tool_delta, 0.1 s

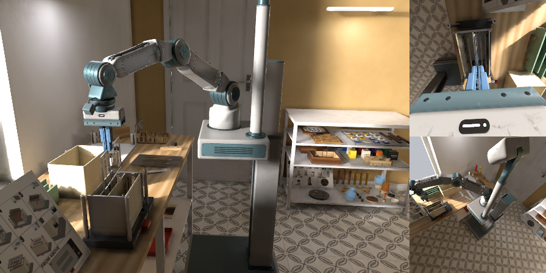R -297 319 947, 0 100 7, -100 0 6, 2. Base. Camera 623, 0 29 96, 100 -1 0

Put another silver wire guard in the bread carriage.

R500500502500500500498 B500500500
